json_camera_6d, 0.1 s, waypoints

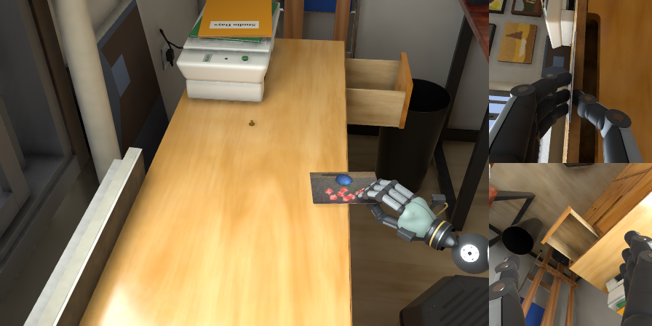R 471 -517 1282, 2 78 63, -80 39 -46, 126, tips 0 -75 145, 23 74 147, 0 74 147, -23 74 147. L 270 71 1097, -71 -44 55, 2 77 64, 0, tips 0 7 144, 23 -6 146, 0 -7 146, -23 -6 146. Camera 1571, -2 -78 -63
{"right": {"position": [0.471, -0.517, 1.282], "rotation": [0.602, 0.494, -0.627, -0.798, 0.394, -0.456], "gripper": 0.126, "thumb": [0.000, -0.075, 0.145], "index": [0.023, 0.074, 0.147], "middle": [0.000, 0.074, 0.147], "ring": [-0.023, 0.074, 0.147]}, "left": {"position": [0.270, 0.071, 1.097], "rotation": [0.704, -0.462, 0.539, 0.018, 0.771, 0.637], "gripper": 0.000, "thumb": [0.000, 0.007, 0.144], "index": [0.023, -0.006, 0.146], "middle": [0.000, -0.007, 0.146], "ring": [-0.023, -0.006, 0.146]}}

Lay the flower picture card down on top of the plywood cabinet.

{"right": {"position": [0.471, -0.517, 1.282], "rotation": [0.601, 0.491, -0.631, -0.799, 0.391, -0.457], "gripper": 0.126, "thumb": [0.000, -0.075, 0.145], "index": [0.023, 0.074, 0.147], "middle": [0.000, 0.074, 0.147], "ring": [-0.023, 0.074, 0.147]}, "left": {"position": [0.268, 0.056, 1.087], "rotation": [0.703, -0.464, 0.539, 0.025, 0.773, 0.634], "gripper": 0.000, "thumb": [0.000, -0.015, 0.131], "index": [0.023, 0.006, 0.140], "middle": [0.000, 0.005, 0.141], "ring": [-0.023, 0.007, 0.140]}}
